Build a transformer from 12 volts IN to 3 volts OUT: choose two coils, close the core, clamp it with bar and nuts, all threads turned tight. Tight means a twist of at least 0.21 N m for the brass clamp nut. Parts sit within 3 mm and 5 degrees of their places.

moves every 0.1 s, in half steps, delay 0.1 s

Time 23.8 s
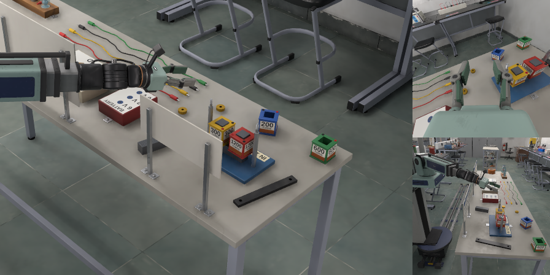C536 R492762680584526548545515412050e422743647

R415618469466474547500
R430622443453484543500
R446612427450492535500
R457596425453496529500
R469572438463498521500
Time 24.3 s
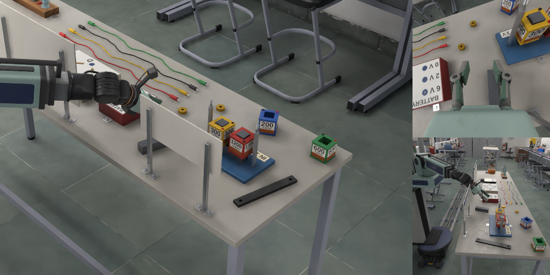C536 R476786671562563547554508416050e417746640

R479552452474500516500
R488528473485500508500
hold
R498504498
hold
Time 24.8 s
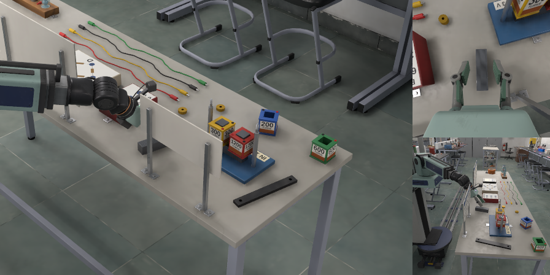C536 R472795663556574537554500416050e416748637

hold
R502516500
R502532500
R502548500
R502550500
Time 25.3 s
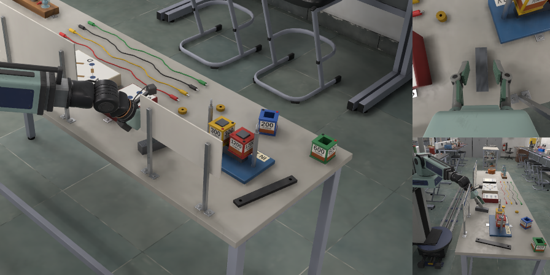C536 R472799663556574536554500416050e416750638

R500544500
R500532500
R498518500
R500508500
hold
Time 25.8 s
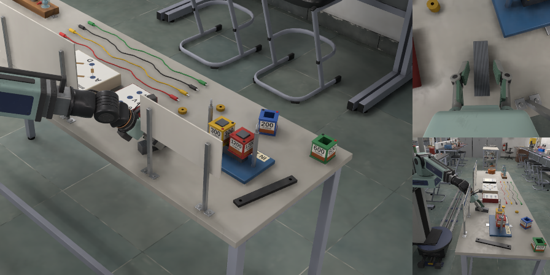C536 R472806664556574536554500416050e417757638

R500500500500500500460
R500500500500500500460
R500500500500500500460
hold
R500500500500500500463
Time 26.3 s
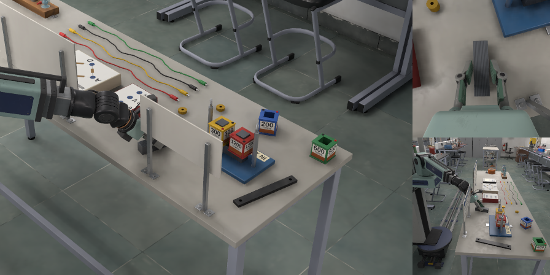C536 R472806663556574536554500416029e417758638

hold
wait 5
R503476504
R507450509504500497500
R518414526513502490500
R525388539524504483500
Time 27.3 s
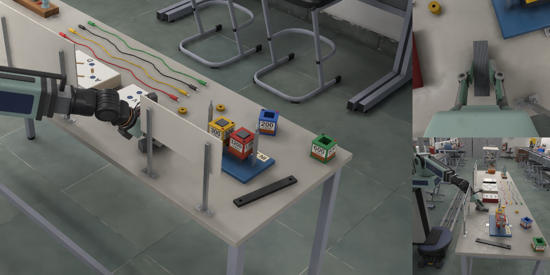C536 R473804664556574537554500416029e417755638

R538374559537504473500
R548370568544506466500
R559372561547512459500
R569372545542520456500
R583380515532530453500
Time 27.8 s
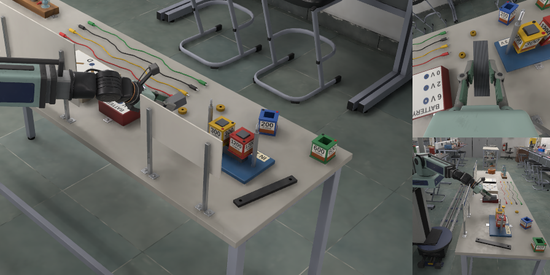C536 R482778676570550550552512415029e418746642

R593386487520538451500
R596394467505544451500
R593396455497546450500
R590392447494548452500
R587392442496550456500
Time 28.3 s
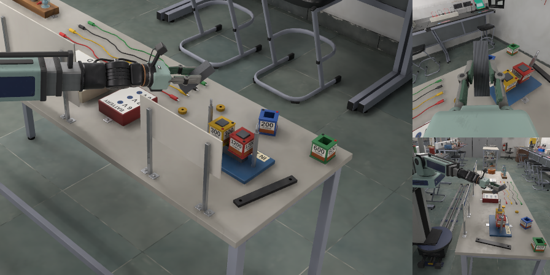C536 R501754675593514533532508406029e424743649

R586406438506554467500
R582428436517554477500
R572466438521552493500
R561500441523548509500
R549532447523544523500
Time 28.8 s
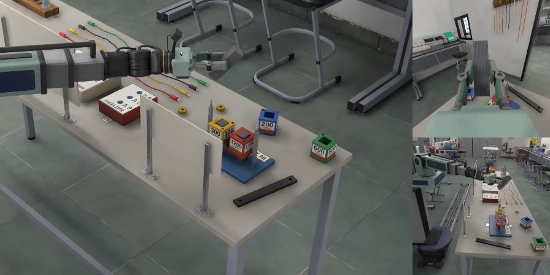C536 R520736662600493494495511401029e440739657

R542550454524542531500
R535562461523540537500
R528568468524540543500
R519574479523536549500
R511578492523532551500
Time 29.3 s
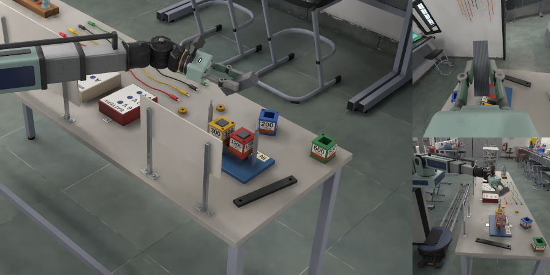C536 R529747652591520463459522411029e454735664

R501580508522526556500
R494578517520522558500
R489576524516516556500
R487572522511510551500
R488562518507506539500
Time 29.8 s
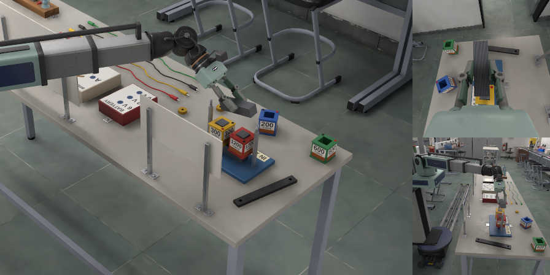C536 R530765653564561453435512425029e470731671

R491550511504504528500
R495528505502502516500
hold
hold
hold
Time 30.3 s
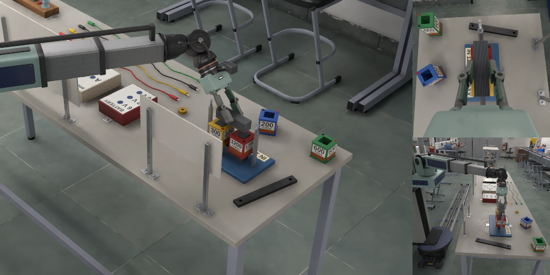C536 R529776655549574454431500427029e477733673

hold
R500502500498500498500
R498508502
R498512502
R498512502
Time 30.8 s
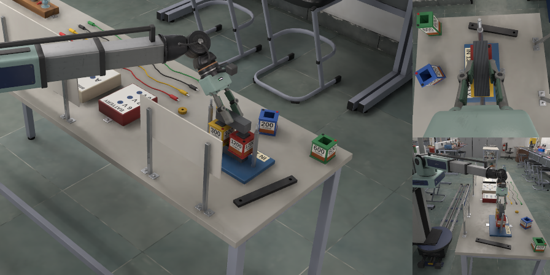C536 R529777655549574454431500427029e477734673

R498510500
R498510500
R498508500
R498506500
hold
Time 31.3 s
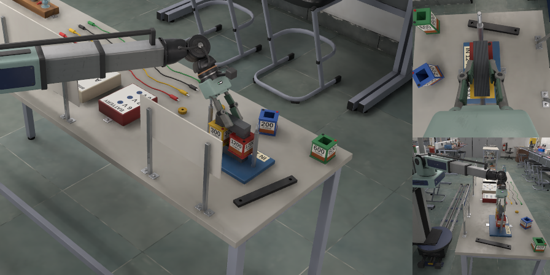C536 R529780655549574454431500427029e477737673

hold
R500496500
hold
hold
hold
R498496500
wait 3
R500500500500500500512
hold
hold
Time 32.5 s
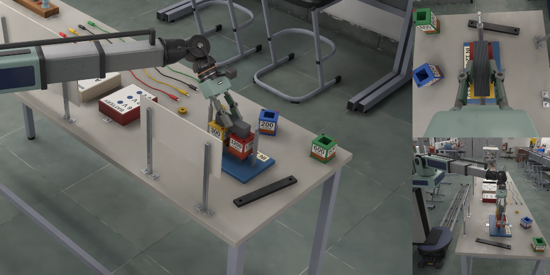C536 R529780655549574454431500427033e477737673

hold
R500496500
R500474500
R500446500
R500410500502500498500
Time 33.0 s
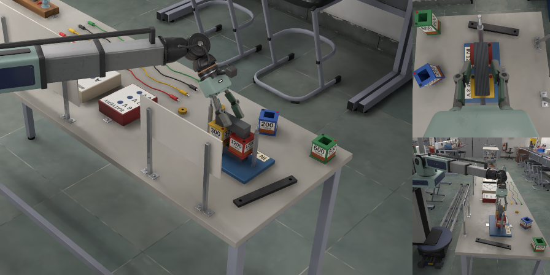C536 R529778655549574454431500427042e477736673

R500380498501500492500
R505356491501496476500
R509346481496490456500
R519350461489478433500
R525364444478466414500
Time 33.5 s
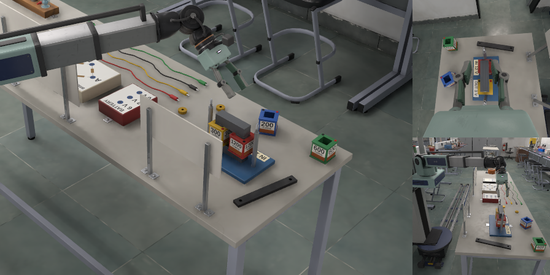C536 R530749653562564455435511425041e473717671

R529392433469450409500
R529422431465438418500
R524454436463432438500
R520474443464434456515
R519486447466436472500
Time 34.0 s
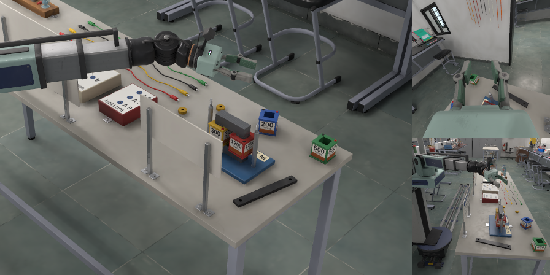C536 R536730639598509481480519404041e457724648

R517492449467438482500
R517490449468440486500
R517486447468440488500
R521484445463432497500
R522492438459426512500
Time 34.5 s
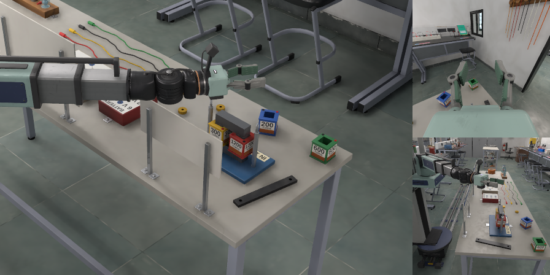C536 R540727628596497527527494404056e460729616

R521514433452420535500
R519544429451422553500
R515586431455432567500
R512620442465446569500
R507644463478466558500
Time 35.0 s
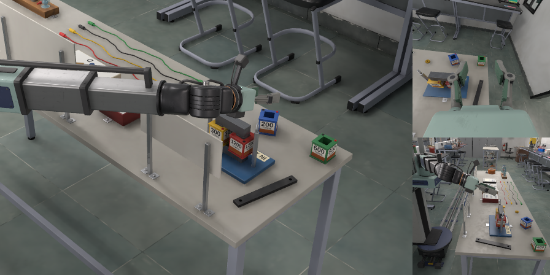C536 R545735613562538568577484438056e482716582

R504654481490480542500
R501656494495492523500
R500656498
R500656500
R500652500
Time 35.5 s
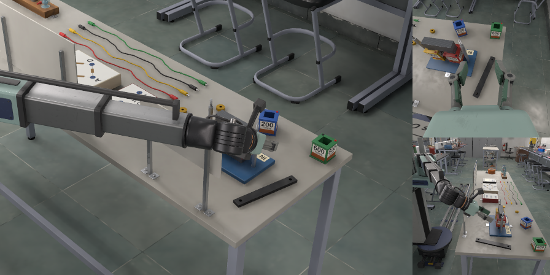C536 R545765609543556571586500449056e497733575

R500640500
R500624500
R500596500
R498568500
R500536500
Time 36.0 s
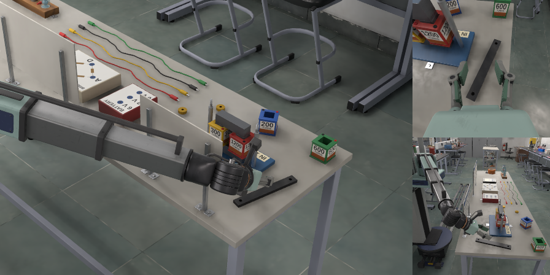C536 R545796609543556571586500449056e497759575

hold
R500502500
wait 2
R500516500
R500530500
R500542500
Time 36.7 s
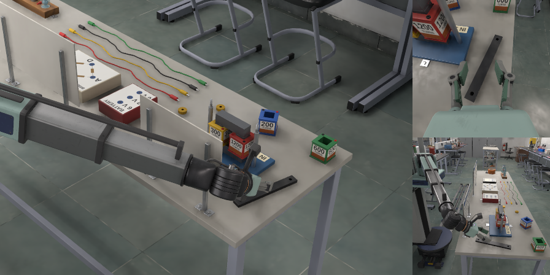C536 R545800609543556571586500449056e497763575

R500544500
R500538500
R502528500
hold
R500506500
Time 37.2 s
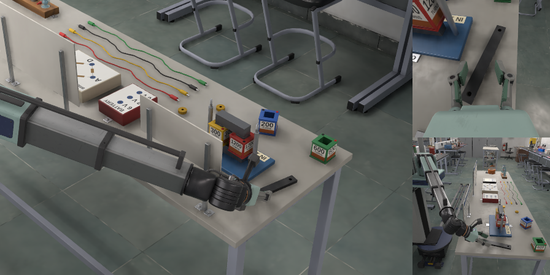C536 R545808609543556571586500449057e497771575

hold
R498500500500500500460
R500500500500500500460
R500500500500500500460
R500500500500500500460
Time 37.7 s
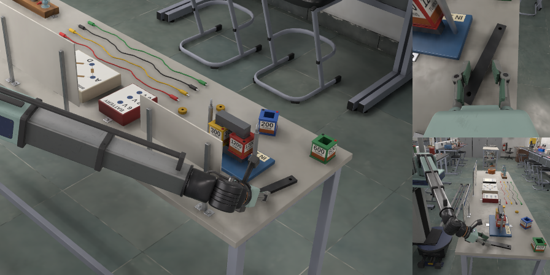C536 R545809610543556571586500449036e497772575

R500506498498498500469
R502510498
hold
R502510500
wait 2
R502502500500500500500
hold
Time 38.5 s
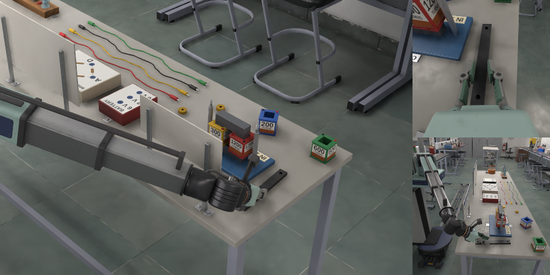C536 R545808610543556571586500449026e498771575

hold
hold
R500500500
hold
hold
hold
R500500500500500500510
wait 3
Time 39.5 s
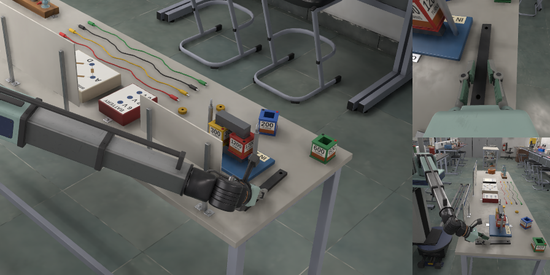C536 R545808610543556571586500449027e497771575

R500502500
R500506500
R500510500498500500464
R500510500
hold
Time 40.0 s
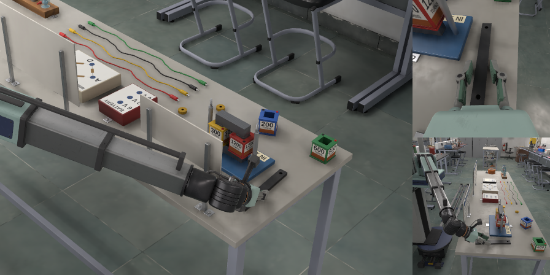C536 R545809610543556571586500449036e497771575

hold
hold
hold
hold
hold
R510482499502502498500
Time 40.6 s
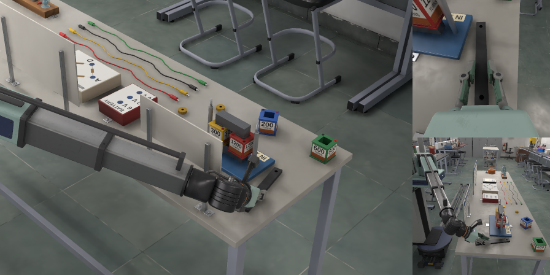C536 R545809610543556571586500449025e497772575

R518456498505504493500
R529420494511508488500
R535394491514512484500
R547374488518516481500
R552362485521518477500
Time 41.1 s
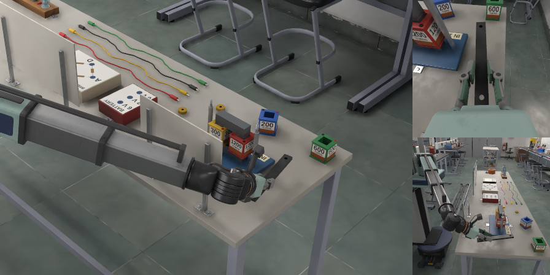C536 R550798609548550572584498445025e498765574

R556356480525520474500
R555356476527524474500
R555354474529526474500
R553354475528528472500
R552354481528530472500
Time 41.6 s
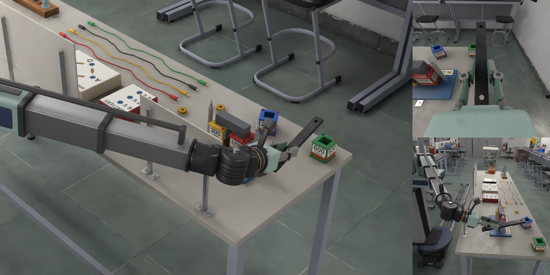C536 R563764604569525568571495430025e500749571

R551354489528534472500
R551354503529540476500
R549360516529546478500
R540374525532550482500
R531398536534552485500
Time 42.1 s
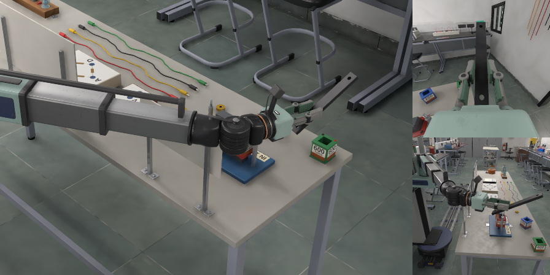C536 R574732603588497548548501412025e500734579

R521440548534554497500
R511482563532554510500
R494522577525554521500
R480546590518552526500
R462560594512550529500
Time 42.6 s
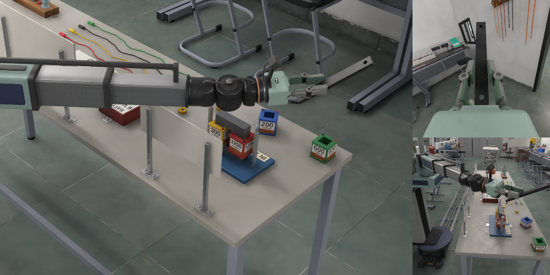C536 R577724616600495507508523403025e496728609

R446566592510548531500
R430572590507546535500
R419578588505542538500
R409578585503538540500
R400576582503534540500
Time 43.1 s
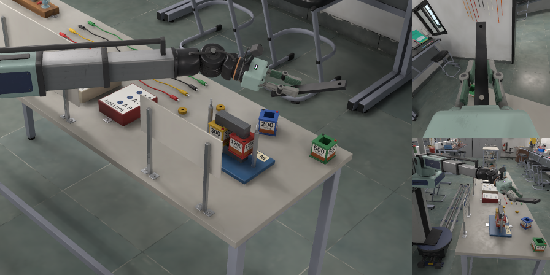C536 R564739636594520473468526409025e487728644

R391570577501532540500
R387566574499530538500
R384562570499528536500
R386560564497526537500
R396560555496522533500
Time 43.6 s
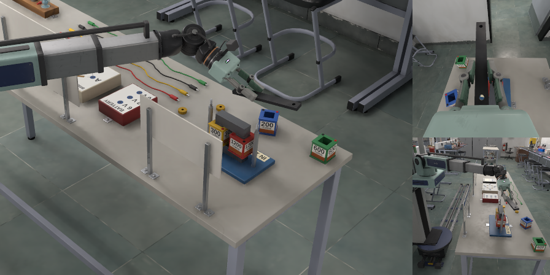C536 R539755652576545453442513419025e474729669

R413560544498518527500
R436552531498512518500
R456542520498508512500
R477524509
R490510503
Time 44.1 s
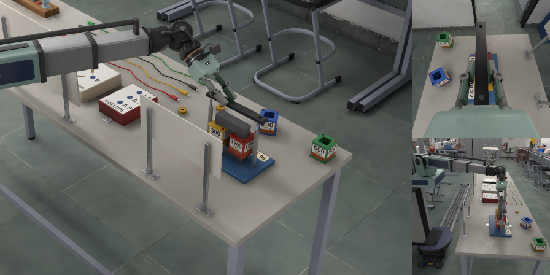C536 R523766661562556444433501426025e466733681

R498502500
hold
R500500500500500500500
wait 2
R500500500
R500504502
R500506502
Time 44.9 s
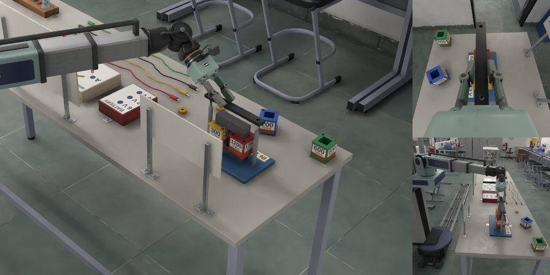C536 R523767661561556444432500426025e465734682

R500510500
R500510500
R500514500
R500514500
R498516500
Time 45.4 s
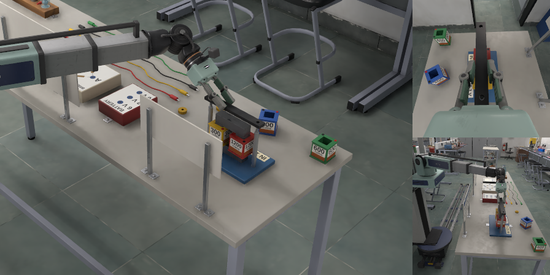C536 R523769661561556444432500426025e465736682

R498516500
R500516500
R500514500
R500514500
R500514500
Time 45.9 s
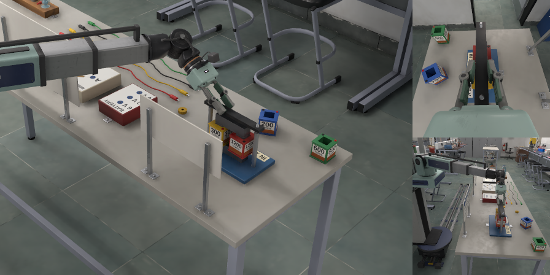C536 R523773661561556444432500426025e465739682

R500514500
R500510500
hold
hold
R500504500500500500515
hold
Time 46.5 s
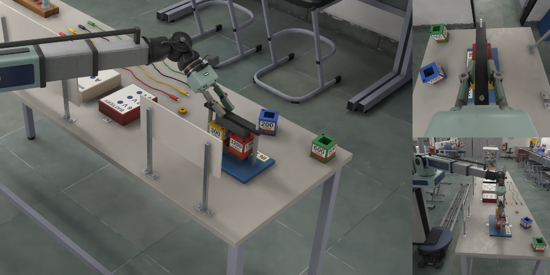C536 R523775661561556444432500426025e465741682

hold
R500500500
R498494502
R491476509
R479456521503498504500
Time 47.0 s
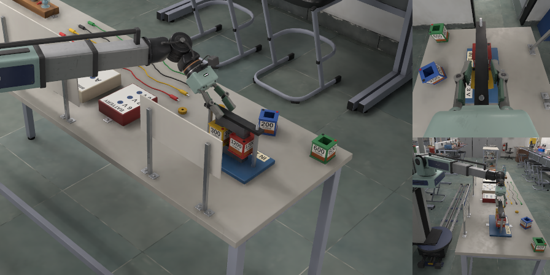C536 R523775661561556444432500426040e465742682

R462438544507490509500
R450434563514482516500
R444460578520472526500
R445492584523464533500
R451528585524460539500
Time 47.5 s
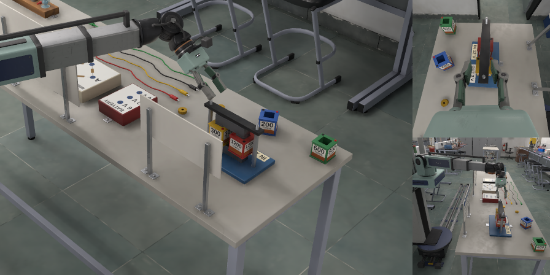C536 R514764671560565454439500421040e458728686

R457548581524458541508
R460560576522458543500
R462564574520456544500
R462564574516456546500
R462564574512458547500
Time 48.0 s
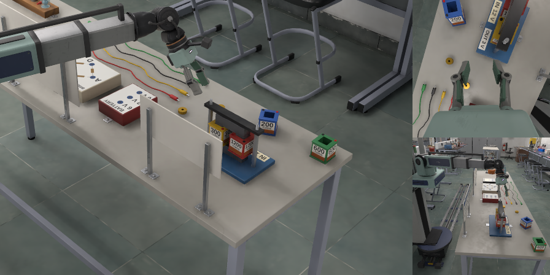C536 R504774689546587483467499406048e456725686

R460566574509458549500
R459570572506458548500
R463572568504460546500
R466572559501466540500
R474566544500474532500
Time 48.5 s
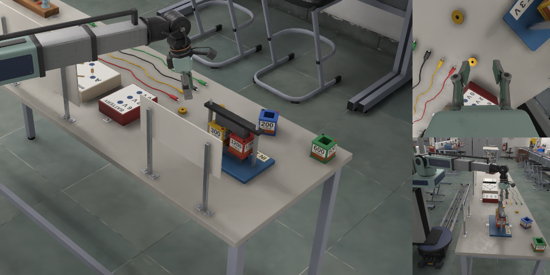C536 R496788704515599499499499400048e465732693

R482556529501482520500
R490538514
R497518506501496504500
hold
hold
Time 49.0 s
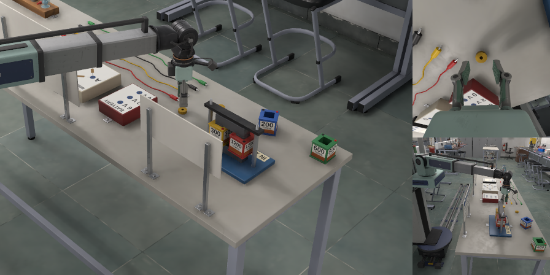C536 R492799711500600500512500401048e470741698

hold
R500516498
R500530498
R500544498
R502544500
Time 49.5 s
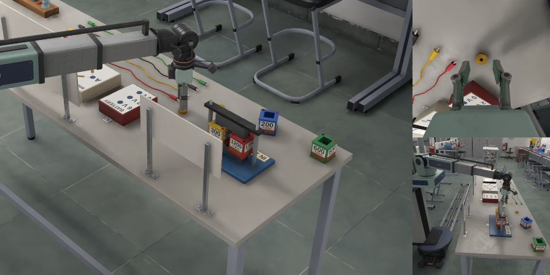C536 R492803711500600500512500401048e470743698

R502536500
R500528500
hold
R500506500
hold
